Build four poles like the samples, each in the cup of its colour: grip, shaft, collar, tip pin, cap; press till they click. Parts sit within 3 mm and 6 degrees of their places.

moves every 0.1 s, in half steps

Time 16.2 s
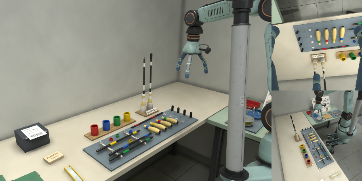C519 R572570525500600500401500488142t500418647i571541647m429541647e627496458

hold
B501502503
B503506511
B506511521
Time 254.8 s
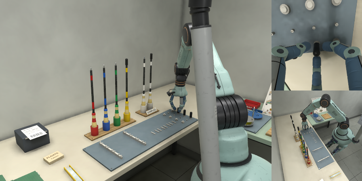C519 R571642572501600499489501599029t500477647i520511647m481511647e570523506

Ri499500500
Rt500501499m501499499
hold
Rt500506500i495497500m504497500
Rt500505500
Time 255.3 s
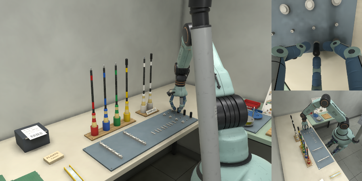C519 R571641572501600499489501599028t500478647i519511647m481511646e570523506

Rt500505500i495497500m504498500
Rt500505500i495497500m505497500
Rt500505500i495497500m505498500
Rt500505500i495497500m504498500
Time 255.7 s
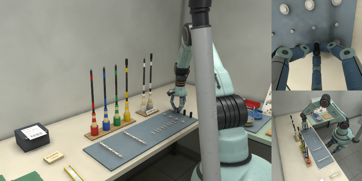C519 R571641572501600499489501599014t500486647i513507647m486508647e570523506

Rt500505500i495497500m505497500
Rt500502499i497498498m503498499
Rt500505497i493496495m507496496
Rt500508495i489494492m511494493
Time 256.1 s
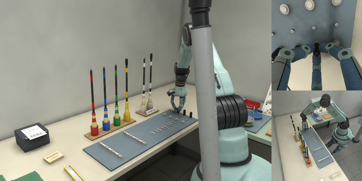C519 R571641572501600499489501599011t500487647i511506647m488507647e570523506

Ri489494494m510494494
Ri490494495
Rm509495495
Rt500505498i492496496m507496496
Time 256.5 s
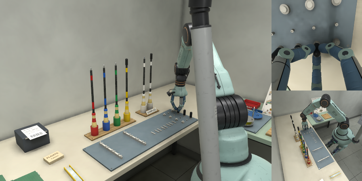C519 R571641572501600499489501599009t500488646i511506647m488507647e570523506

Ri493496496m507497497
R500494500t500506497i490495495m509495495
R501476498t500509495i488493493m512494493
R496456495i487493493m513493493
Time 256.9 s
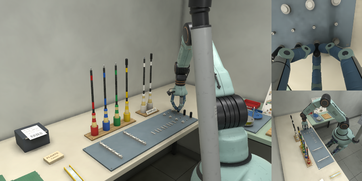C519 R571639572501600499489501599009t500488646i511506647m488507646e570522505

R482444488498496499500
R463438480498490499500
R444424472498484499500
R431416463498482499500
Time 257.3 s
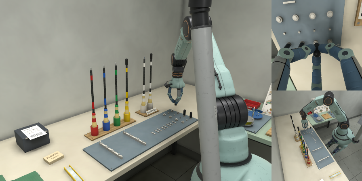C519 R563625568501600499482501598009t500488646i511506647m488507646e568515496

R423412460497480498500t500510495i486492491m514493492
R420412458496478499500t500511494i484491490m516492491
R420414458496478499500t500513493i483490488m517491489
R420414458497478501500i483490489m518491489
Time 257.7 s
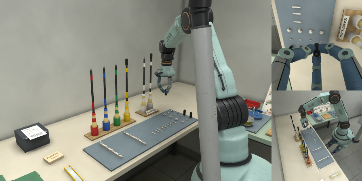C519 R546606559503600498467503594008t500489646i510506646m488507646e563507484

R419414459498478499500
R417414458498478499500
R417414458497480501500
R419414459497480501500
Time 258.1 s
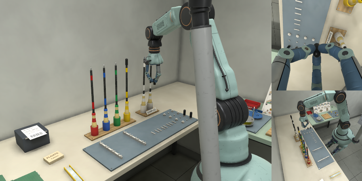C519 R528587550504600498452504588008t500489646i510506646m488507646e561503475

R416414460497480501500
R415418461497482501500
R414418463497484501500
R411420464500486500500
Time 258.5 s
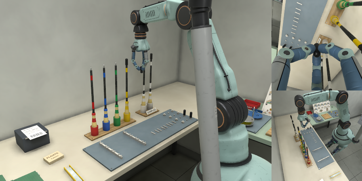C519 R510568542505600497440505580008t500489646i510506646m488507646e557504473

R408422469501486503500
R407428473502486504500
R410442480502486504500
R419458484501486506500
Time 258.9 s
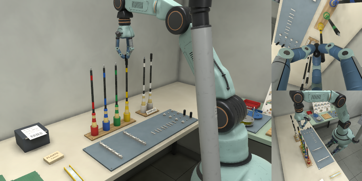C519 R490552536504600499432503573008t500489646i510506646m488507646e547509476

R435478489503486507500
R455496496502490504500
R477512499501494503500
R492522502
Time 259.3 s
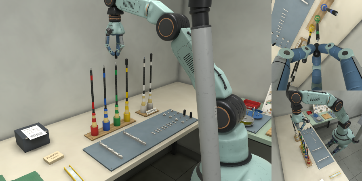C519 R479550534501600501427500568008t500489646i510506646m488507646e540514478

R500514500
hold
hold
R499510502502500501500
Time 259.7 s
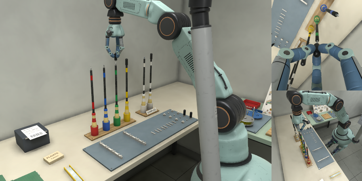C519 R479552534500600501426500568008t500489646i510506646m488507646e541514478

R499520502
R500522500
R500522500
R499522502
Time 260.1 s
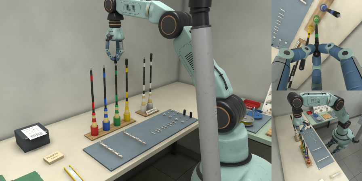C519 R479557534500600501426499568008t500489646i510506646m488507646e542512477

R500522500
R500524500
R500522500i482491489
R500516500
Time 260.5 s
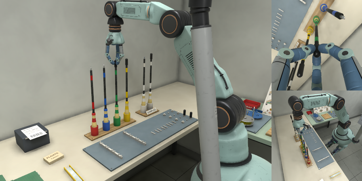C519 R479561534500600502426499568008t500489646i510506646m488507646e543511476

R500514500
hold
hold
R499506502t500509496i487493493m513493493
R501500503500502500500t500503499i495498498m505498498
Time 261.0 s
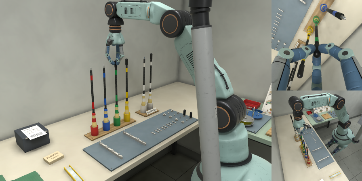C519 R479562534500600502426499568008t500489646i510506646m488507646e543511476

R501500503t500499500i501500500m499500500
R500496500t500497500i503502500m497502500
R498480499t500495500i504502500m496502500
R500464500t500486500i512507500m489507500
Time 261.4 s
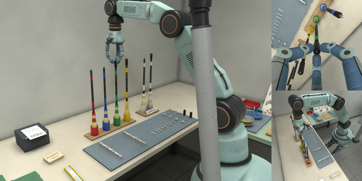C519 R479558535500600502427498568016t500484646i514508647m485509646e543512476

R509460501500502500500t500488500m491505500
R522466503498506499500i508505500
R545480504497512498500t500497500i503502500
R568498507495518497500
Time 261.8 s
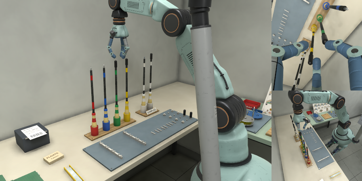C519 R486553535501600500431500573037t500474646i523513647m477513646e545510476

R588522514495524497500
R596544522496526495500
R597560528498524496500
R596568529499522497500
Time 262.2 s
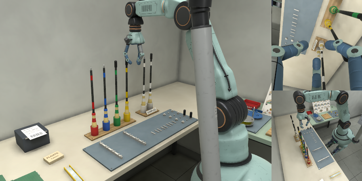C519 R507563540502600497446504584037t500473646i523513647m477513646e556504472

R595572531498520499500
R594576533500520500500
R591578533501520498500
R590578532501518498500
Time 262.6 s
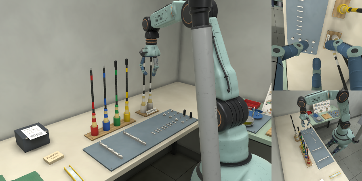C519 R528580546502600496460504591037t500473646i523513647m477513646e562501471

R590578532501518498500
R587578533503518499500
R587580533503518499500
R588582534503518499500
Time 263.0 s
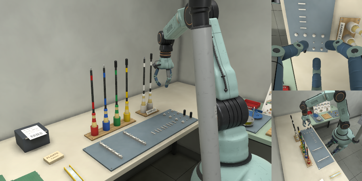C519 R547598553501600497472503596037t500473646i523513647m477513646e565503476

R588582534503520499500
R590580532503518499500
R587580533503518499500
R585584531503518499500
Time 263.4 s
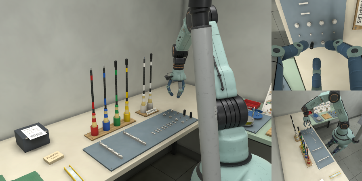C519 R566616560500600498486502599037t500473646i523513647m477513646e569507486

R575580529503516499500
R562574523503512499500
R541560514503508499500
R522548507
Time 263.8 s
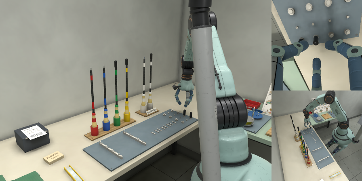C519 R578630564500600499494501600037t500473646i523513647m477513646e573514496

R508526503503502499500
R502508501
R498500499500500500500
hold
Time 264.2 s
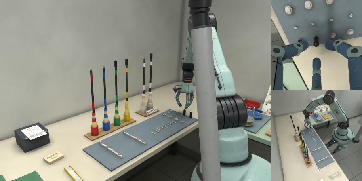C519 R579633565500600500495500600037t500473646i523513647m477513646e573515498

hold
R500512500t500504500i496498500m504498500
R500524500
R500530500t500504500
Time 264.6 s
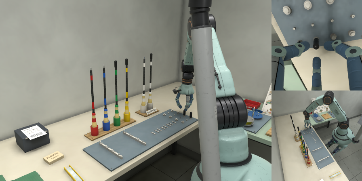C519 R579636565500600500495500600031t500477646i520512647m480512646e573516499

R500530500t500506498i491495496m508495497
R501524498t500499500i499499499m501500500
R501518498t500506498i492495496m508496497
R500510500t500498502i504502502m497502502
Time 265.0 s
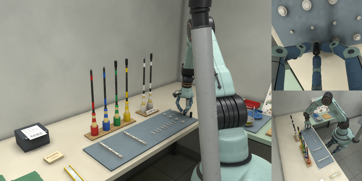C519 R579641564500600500495500600020t500480645i515509644m485509645e573518502

Rt500499501i503502502
hold
hold
Rt500505500i496498500m504497500
Rt500505500
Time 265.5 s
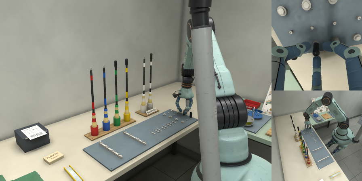C519 R579641564500600500495500600026t500479646i518511647m481511647e573519502

Rt500505500i496497500m505497500
Rt500505500i496497500m505497500
Rt500505500i496497500m505497500
Rt500505500i496497500m505497500
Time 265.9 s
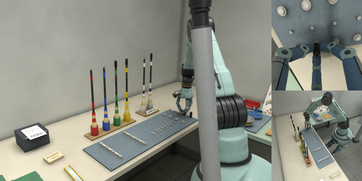C519 R579641564500600500495500600013t500486647i513507647m487507647e573519502

Rt500503500i495498500m505497500
Rt500502499i497499499m504498498
Rt500505497i493496496m508496495
Rt500508495i490494493m511494492
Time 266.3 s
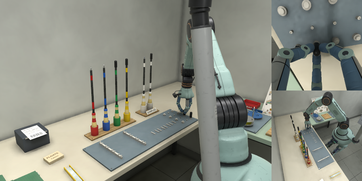C519 R579641564500600500495500600011t500486647i512507647m489507648e573519502

Rm510494494
hold
Ri491495495
hold
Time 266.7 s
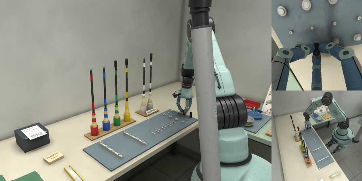C519 R579641564500600500495500600009t500487646i511506646m489506646e573519502

hold
R501480498t500511495i487492492m514492492
R498458496t500513494i484490490m517490490
R482446490498496499500t500514493m517490489
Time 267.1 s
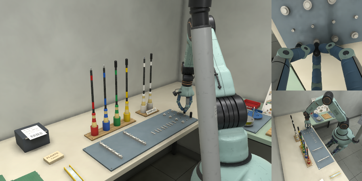C519 R579637564500600500495500600009t500487646i511506646m490506646e573516499

R462442484498490499500
R439434476498484499500i483490489
R423424467496478499500
R414420463496476499500
